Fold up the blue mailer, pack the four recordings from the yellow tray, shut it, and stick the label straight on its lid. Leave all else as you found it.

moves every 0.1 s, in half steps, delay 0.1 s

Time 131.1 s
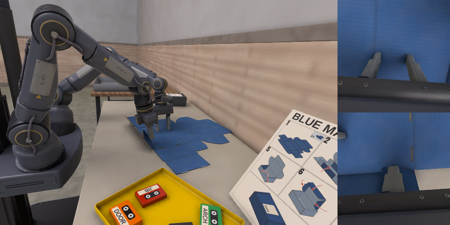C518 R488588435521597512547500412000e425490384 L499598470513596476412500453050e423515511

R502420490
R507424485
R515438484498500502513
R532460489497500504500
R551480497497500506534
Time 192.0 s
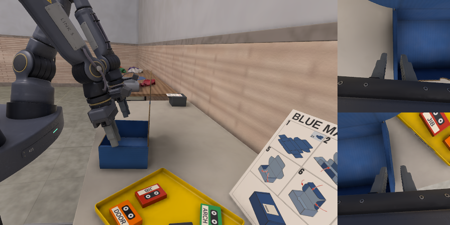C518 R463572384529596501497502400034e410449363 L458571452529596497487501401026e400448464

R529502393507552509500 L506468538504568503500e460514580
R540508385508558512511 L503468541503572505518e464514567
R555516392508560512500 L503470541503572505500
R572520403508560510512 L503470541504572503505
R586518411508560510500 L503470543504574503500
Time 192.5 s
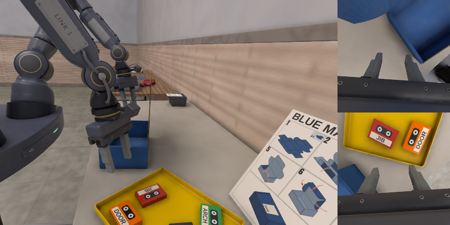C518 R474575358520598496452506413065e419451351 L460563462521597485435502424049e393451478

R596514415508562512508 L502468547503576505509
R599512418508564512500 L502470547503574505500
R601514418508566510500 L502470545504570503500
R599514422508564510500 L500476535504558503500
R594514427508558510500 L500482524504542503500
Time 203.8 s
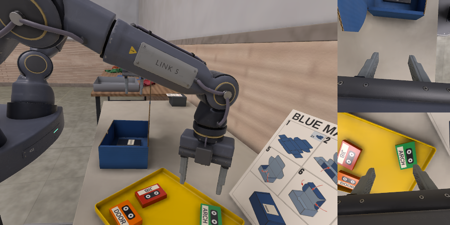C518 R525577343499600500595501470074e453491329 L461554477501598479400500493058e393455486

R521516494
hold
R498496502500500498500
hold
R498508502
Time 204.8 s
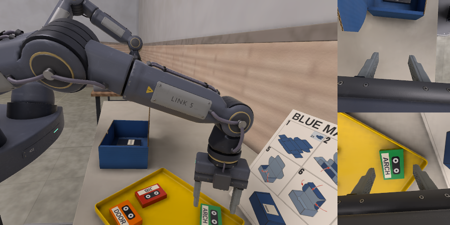C518 R532591342499600500598501480074e459507332 L461554477501598479400499493058e393455486

R498532500500500498500
R498518500
hold
hold
R498498500500500500475
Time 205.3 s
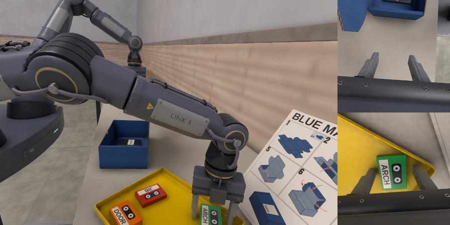C518 R532597342500600500598500480074e459510332 L461554477501598479400499493058e393455486

R498500500
hold
hold
hold
hold
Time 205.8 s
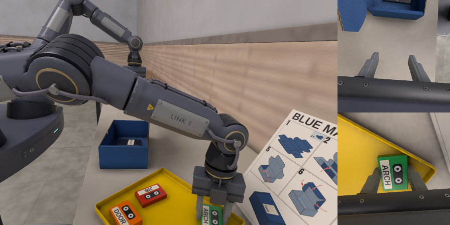C518 R532597342500600500598500480051e459510332 L461554477501598479400499493058e393455486

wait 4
R496498499
hold
hold
hold
R496472499
R494448499
R487442502500502500500
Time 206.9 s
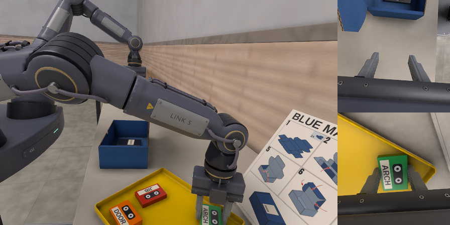C518 R532594342500600500598500480051e458506331 L461554477501598479400499493058e393455486

R475458506500506500494
R445470513500516500500
R413474520500524500494
R388474527500530500500
R377474534500534500500
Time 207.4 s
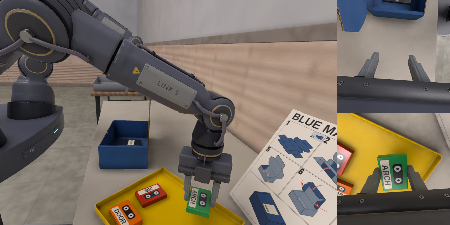C518 R521585345500600500595499470051e453490328 L461554477501598479400499493058e393455486

R371474543502538502500
R374476547502540502500
R379476556500542502500
R383474567500544502500
R395472581500546502500
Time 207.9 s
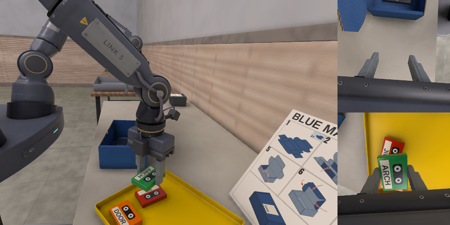C518 R486578358501600500576499436051e434462334 L461554477501598479400499493058e393456486

R409474594502546502500
R422476608502550502500
R439478617500552502500
R461486623500552500500
R481492625500552500500
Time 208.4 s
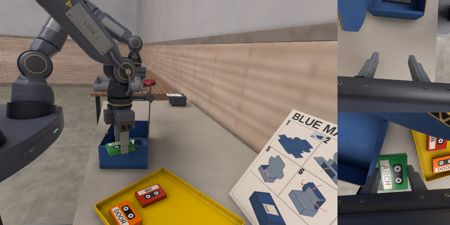C518 R466572386500600500541500409051e425456354 L461554477501598479400499493058e393456486

R494498615500548500500
R504502592502540500500
R506502558502526500500
R503500519
hold
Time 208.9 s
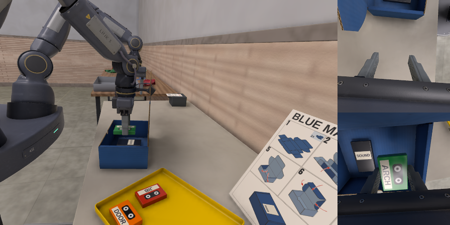C518 R466572410499600499508499400051e425460369 L461554477501598479400499493058e393456486

R498498498
R498498498500500498500
R498512498
R498534498
R498558498
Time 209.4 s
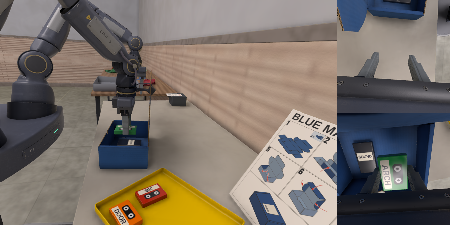C518 R466574410500600500508500400051e426462371 L461554477501598479400499493058e393456486

R500572498
R498582498
R498580498
R498562498
R498538498
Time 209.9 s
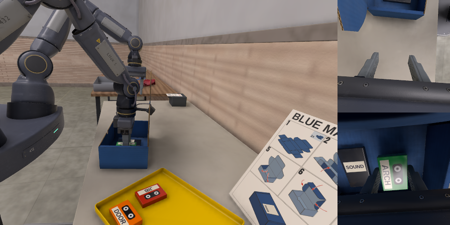C518 R466592410500600500508500400051e432471377 L461554477501598479400499493058e393456486

R498518498
hold
hold
R498498498500500500513
hold
hold
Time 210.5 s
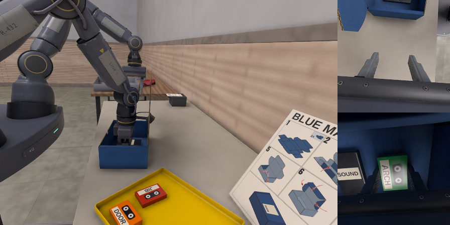C518 R466598410500600500508500400051e434474378 L461554477501598479400499493058e393456486

hold
hold
hold
hold
R498480498
R498454498
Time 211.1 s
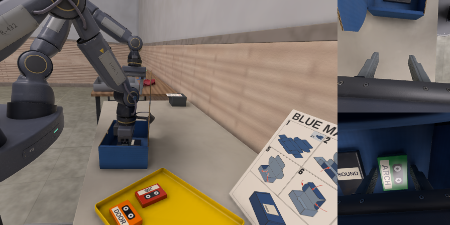C518 R466596409500600500508500400064e434473378 L461554477501598479400499493058e393456486

R498426498
R498408498
R499406496
R500422490500498500506
R501446468500494500500
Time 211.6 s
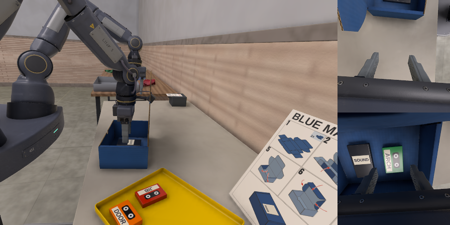C518 R466575409500600500508500400064e426461370 L461554477501598479400499493058e393456486

R504468442500490500514
R507484410500484500500
R511492386500478500512
R515502377500474500500
R520510374500472500509
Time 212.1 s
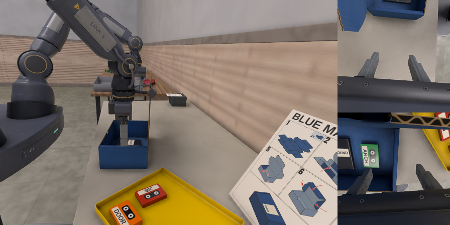C518 R469571385500600500524500403085e425456352 L461554477501598479400499493058e393456486

R524518374500470500500
R525524378500470500500
R527530381498468500500
R533532382498466500500
R532530396498468500500
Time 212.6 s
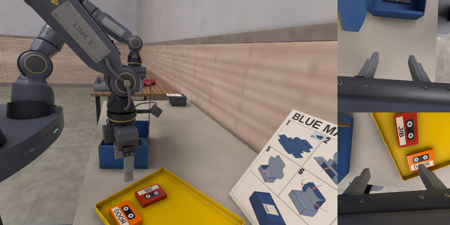C518 R476578353500600500551500414094e430459332 L461554477501598479400499493058e393456486

R524526417500474500500
R515516448500484500500
hold
hold
R498498502
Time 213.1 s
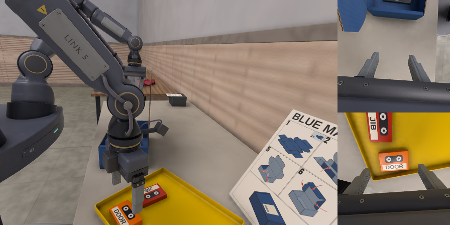C518 R480582341500600500562500421094e432463325 L461554477501598479400499493058e393456486

hold
R498510498
R498526498
R498542498500498500500
R500550500
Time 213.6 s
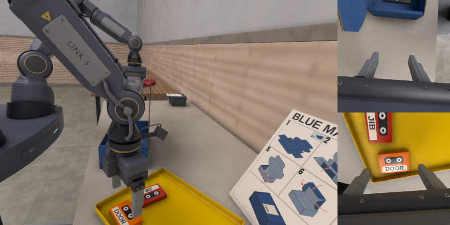C518 R480586341500600500562500421094e434464326 L461554477501598479400499493058e393456486

R498550500
R498544498
R498530498
R498516500
hold
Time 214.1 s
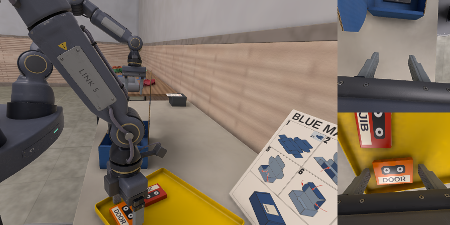C518 R480597341500600500562500422094e441471327 L461554477501598479400499493058e393456486

R498500500
R498498500500500498476
hold
R498500500
hold
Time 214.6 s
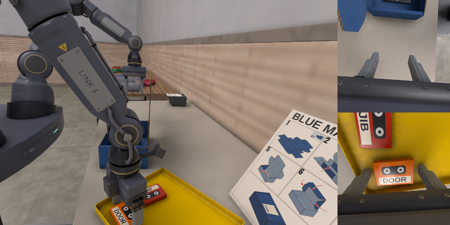C518 R480597341500600500562500422082e441471327 L461554477501598479400499493058e393456486

hold
hold
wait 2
R498472500
R498448502
R496440510500504500500
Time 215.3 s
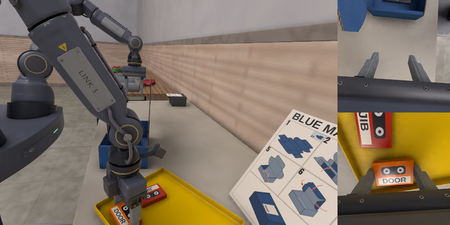C518 R480594341500600500562500422074e438468327 L461554477501598479400499493058e393456486

R492448525500510500500
R483450564500524500500
R473450599500536502500
R470454617500538502500
R471458623500536500500
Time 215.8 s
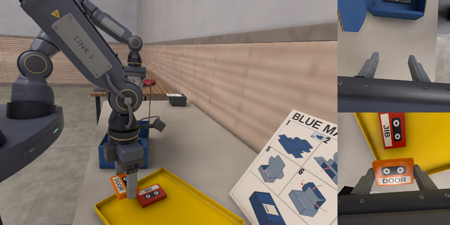C518 R476580357500600500545500411074e431459338 L461554477501598479400499493058e393456486

R471462619500532500500
R469460619500528500500
R471466623502526500500
R474478625502522500500
R480490628502518500500
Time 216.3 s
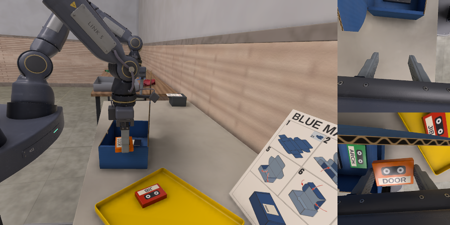C518 R469571390500600500520500402074e425457358 L461554477501598479400499493058e393456486

R482498631500514500500
R484504629500510500500
R484506629502508498500
R487506609502506498500
R490504581
